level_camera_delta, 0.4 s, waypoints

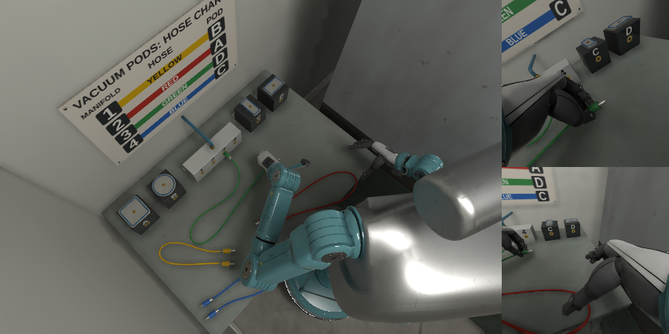R 372 1050 413, -62 77 -12, -18 1 98, 96, tips 15 -12 123, 21 106 124, 4 106 125. L 80 1119 430, 18 97 18, 71 0 -71, 9, tips 14 -34 124, 25 -59 126, 6 -58 125. Base. Camera 1181, 0 94 35, 100 -1 0

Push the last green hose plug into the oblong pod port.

R500500500 L532490563500455469491t502486495i498508497m500505497 B500500500
